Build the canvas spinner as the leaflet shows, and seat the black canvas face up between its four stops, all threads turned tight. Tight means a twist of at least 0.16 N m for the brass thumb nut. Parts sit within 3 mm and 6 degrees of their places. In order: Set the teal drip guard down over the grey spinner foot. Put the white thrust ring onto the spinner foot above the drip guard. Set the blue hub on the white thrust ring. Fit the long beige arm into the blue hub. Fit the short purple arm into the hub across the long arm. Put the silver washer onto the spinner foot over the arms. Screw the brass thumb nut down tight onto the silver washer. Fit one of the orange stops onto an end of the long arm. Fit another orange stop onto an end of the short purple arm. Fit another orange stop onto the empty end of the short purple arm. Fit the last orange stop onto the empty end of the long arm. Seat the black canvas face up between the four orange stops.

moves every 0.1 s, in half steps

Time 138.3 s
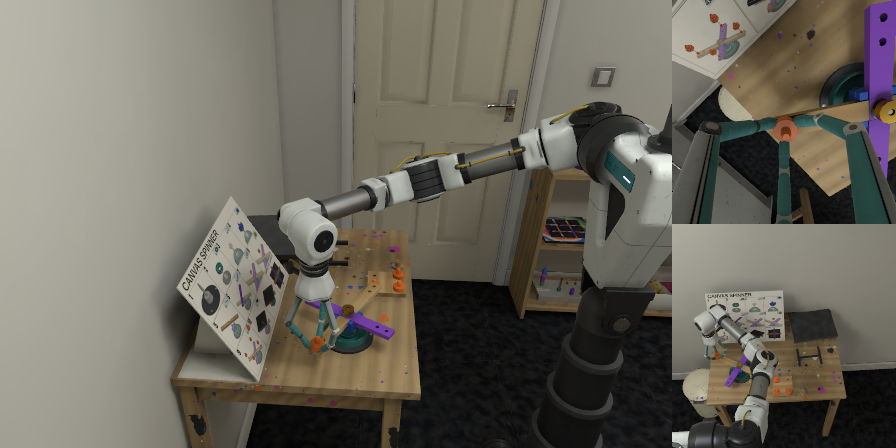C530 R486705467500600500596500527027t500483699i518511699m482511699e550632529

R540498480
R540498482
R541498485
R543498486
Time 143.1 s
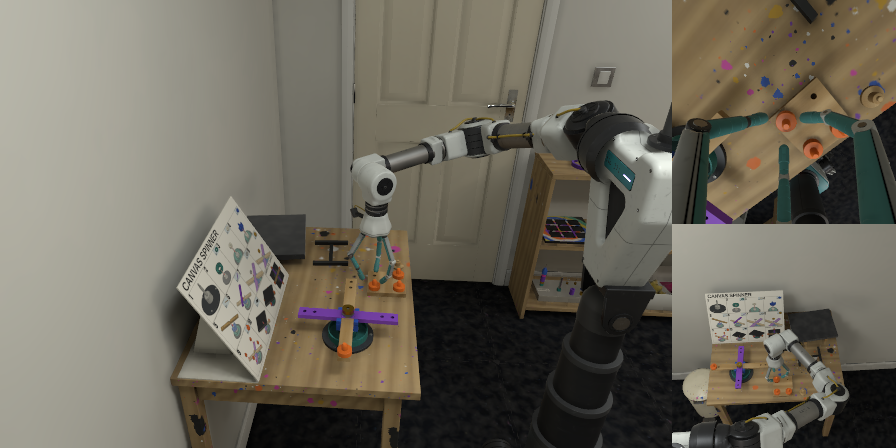C530 R522712542500600500597500523050t500469699i527516699m473516699e597628590

hold
R502514496503502499500
R504530497
R504542497
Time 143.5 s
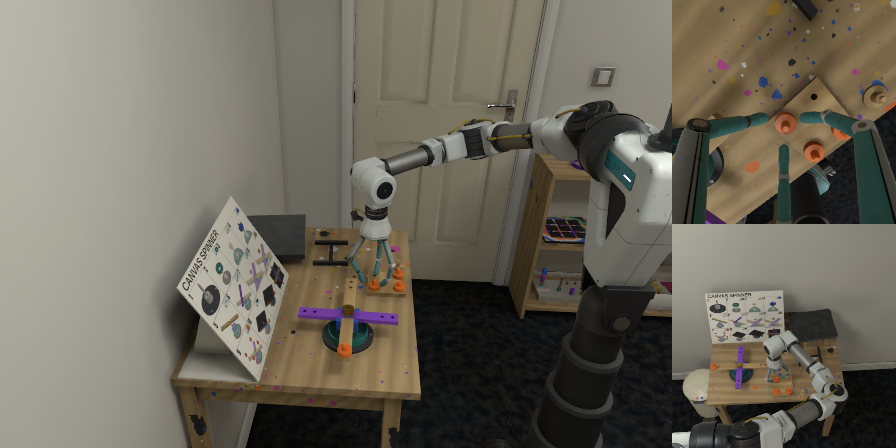C530 R523715542500600501598500522050t500469699i527516699m473516699e596629589

R504540497
R502526496
hold
hold
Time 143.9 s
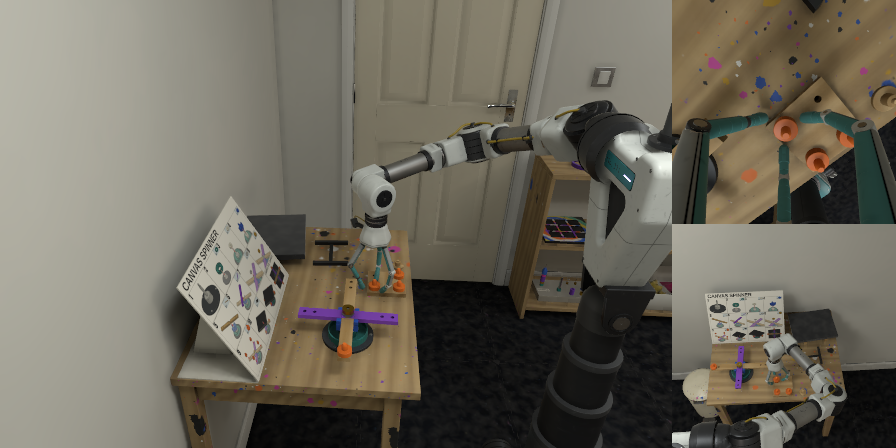C530 R523720542500600501598500522050t500469699i527516699m473516699e596631589

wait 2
Rt500504500i496498500m504498500
hold
Rm504498500
Rt500503500i496498500m504498500
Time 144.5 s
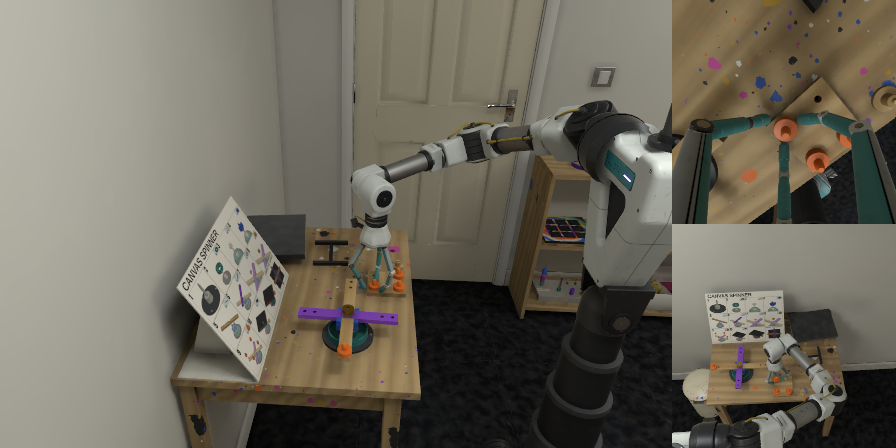C530 R523720542500600501598500522041t500473699i524514699m477514699e596631589

Rt500503500m504498500
Rt500503500i497498500m504498500
Rt500503500i497498500m504498500
Rt500503500i496498500m504498500
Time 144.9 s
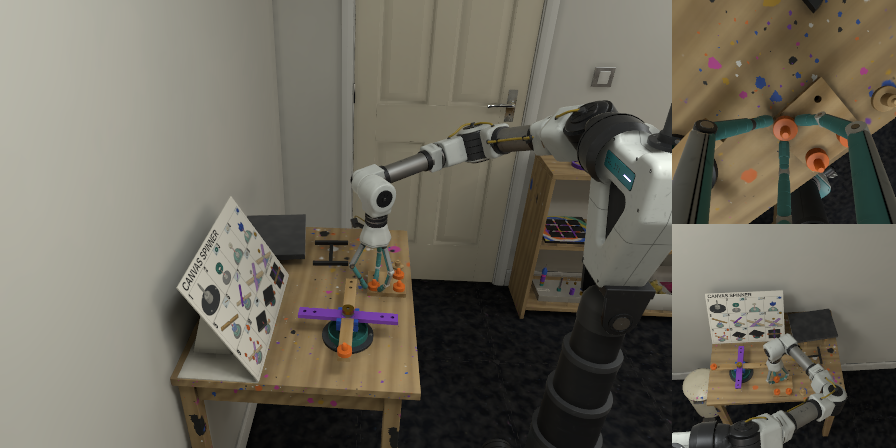C530 R523720542500600501598500522033t500477699i520511699m481511700e596631589

Rt500503501i500501500m499500500
Rt500503501i501501500m499500500
Rt500504501
Rt500505500
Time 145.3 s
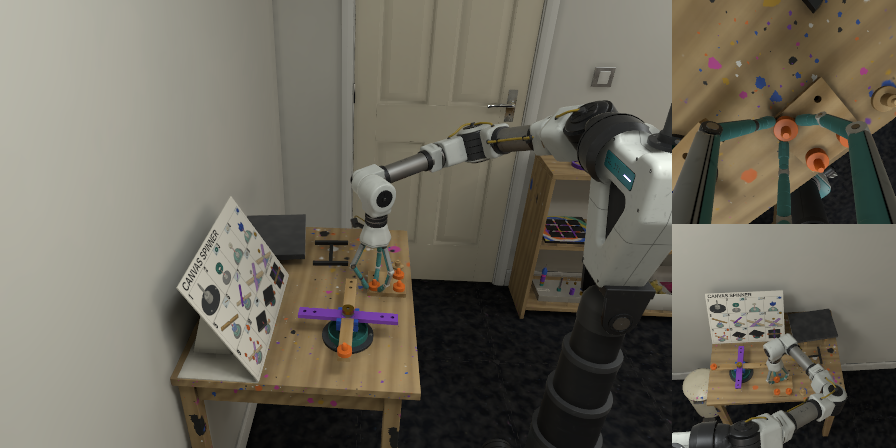C530 R523720542500600501598500522032t500481700i521512699m480511700e596631589

Rt500501500m501500500
Rt500506498i491494498m510494497
Rt500511496i484491495m517490494
Rt500513495i482490494m518489493
R503494499t500513495i482491494m518490494
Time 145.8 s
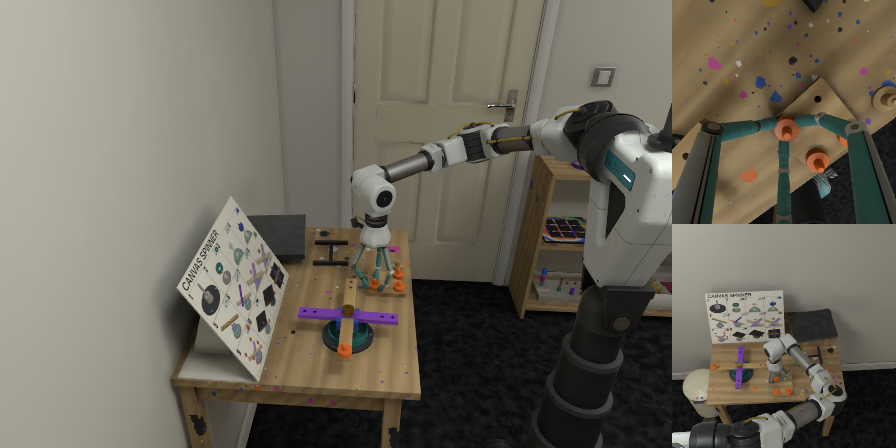C530 R523720542500600501598500522028t500483699i520512699m482510699e596631589

R503484499i482490494
R501466498i481489493m519490493
R501446498t500513496
R496424491i480488493m520489493
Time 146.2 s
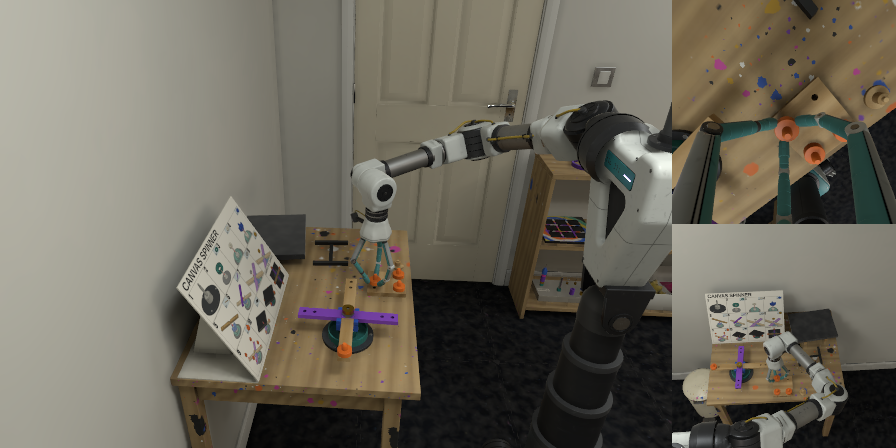C530 R523714542500600501598500522027t500484698i520512699m482511699e597629589

R485402481
R463404463
R436428440500498500500
R416458419
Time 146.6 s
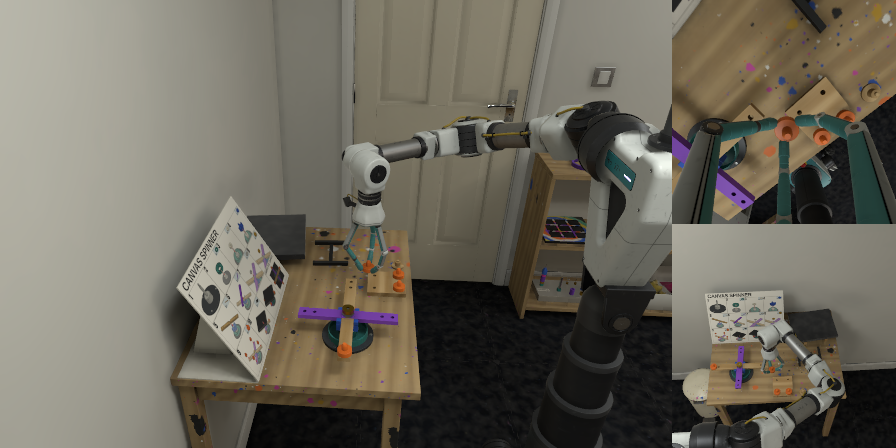C530 R515700536500600500597500522027t500484698i520512699m482511699e590626587

R405480409500496500500
R403492408
R403496408500496500500
R403498408
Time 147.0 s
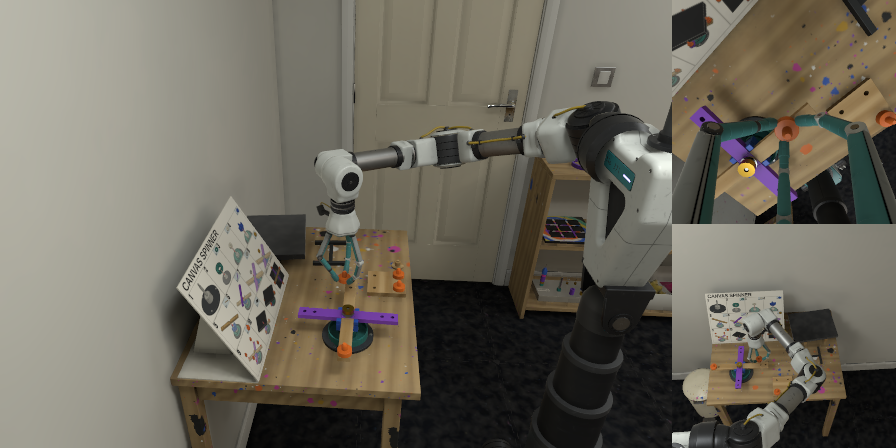C530 R498699520501600500597499524027t500484698i520512699m482511699e573629573

R402498407499496502500
R405500409i479489492
R408502412501496503500t500514496i478489492m522489492
R421506426t500516495i476487491m524487491
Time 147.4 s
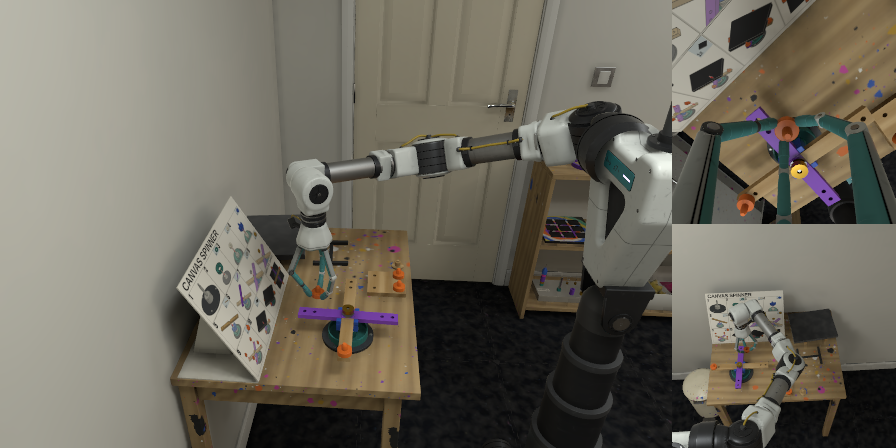C530 R482699505501600500596499526027t500484699i519512699m482511699e559628554

R443512444i475486490m525487490
R466512465
hold
hold
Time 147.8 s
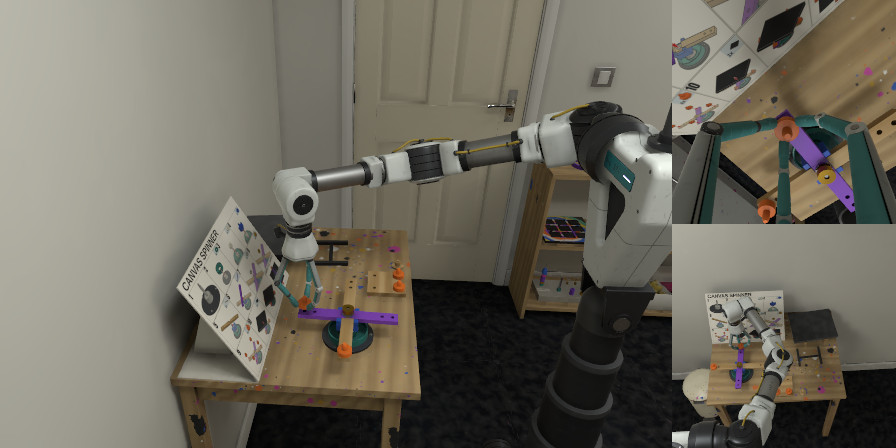C530 R475701499501600500596499527027t500484698i519512699m482510699e553627544

hold
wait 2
R502498496
R503498495
R503500495
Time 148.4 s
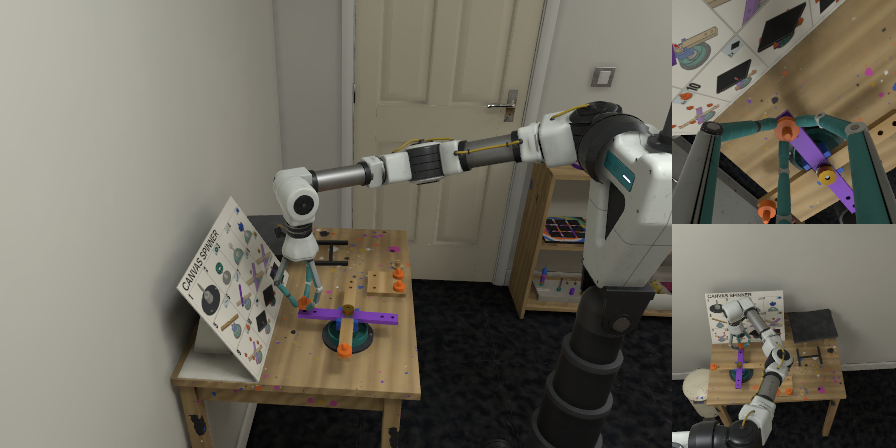C530 R475701499500600500596500527027t500484698i519512699m482510699e553627544

R503502495
R504506497
R503508499
R503510499m526488490
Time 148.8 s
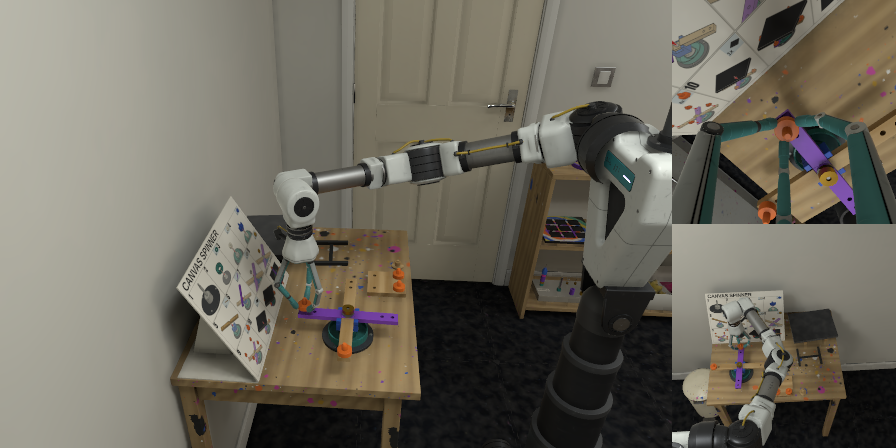C530 R476703499500600500596500527027t500484698i519512699m482510699e553627544

R501510498
R502510496
R502510496
hold
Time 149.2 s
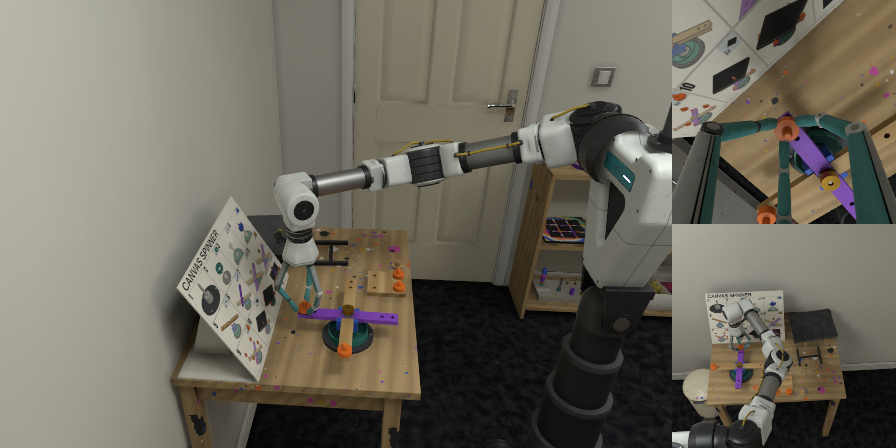C530 R475705499500600500596500527027t500484698i519512699m482511699e553628543

hold
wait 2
Rt500508498i487493496m513494496
Rt500501500i500500501m500500501
Rt500499500i501500500m499500500
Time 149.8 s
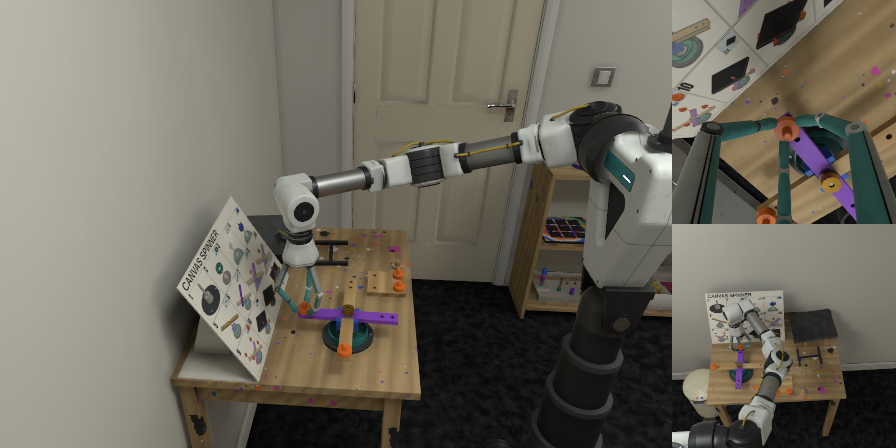C530 R475705499500600500596500527029t500483699i520512699m481511699e553628543

Rt500499500i501501500m499501500
Rt500498499i501501499m499501499
Rt500497500i502501500m498501500
Rt500489500i507504500m493504500
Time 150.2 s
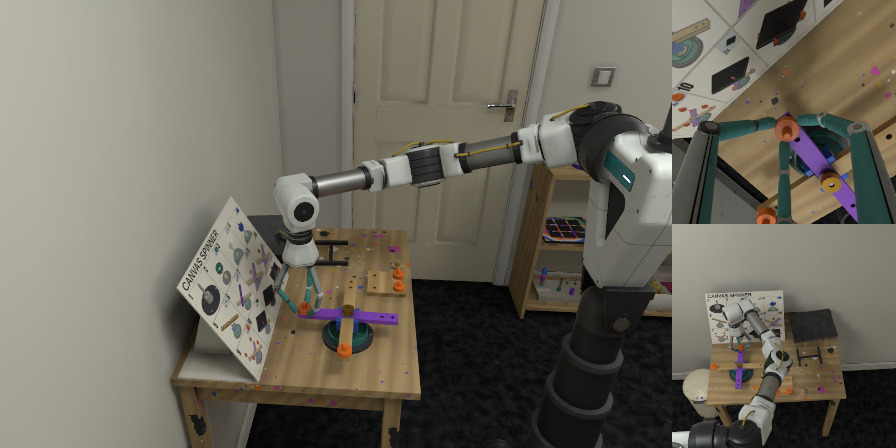C530 R476705499500600500596500527034t500481698i522514699m479512699e553628543

Rt500489501
Ri504502500
Rt500497501i500499500
Ri499499500
Rt500499500
R503488499
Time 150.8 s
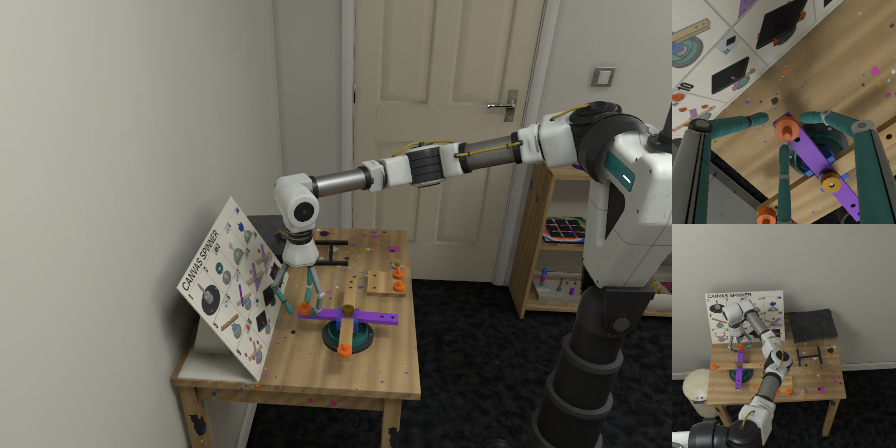C530 R476705499500600500596500527050t500469700i527516699m473516700e553628543

R503472499
R504446500
R507420504
R527414518
